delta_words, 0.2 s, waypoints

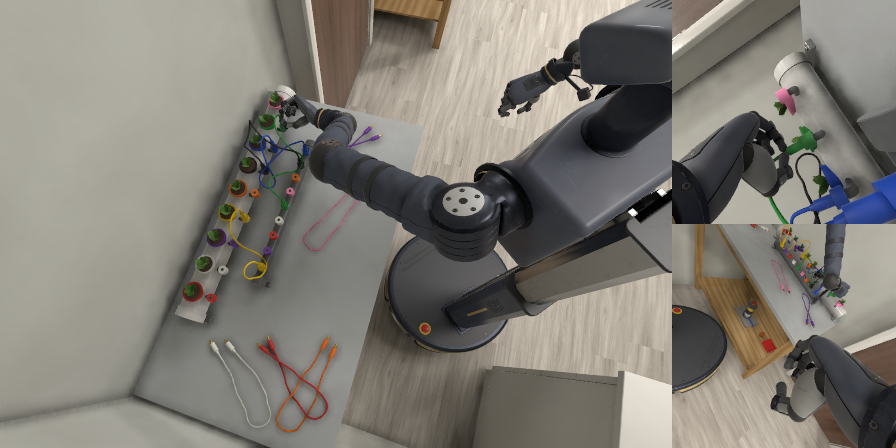R 475 966 676, 0 100 1, -98 0 -21, 12, tips 18 28 107, 18 66 108, 6 44 74, -10 41 66, -21 39 60. L -232 972 690, -96 16 -21, 21 1 -98, 0, tips 17 -37 106, 19 -53 109, 7 -44 67, -10 -41 60, -22 -40 55. Base. Camera 1106, -5 94 33, 100 5 0

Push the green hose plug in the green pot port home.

R left 2 away 1 tipaway 0 close 1t500500500i500500500m500500500r500500500l500500500 L left 1 down 14 near 2 tipnear 1 tipright 1t502487493i503514490m500500500r500500500l501500499
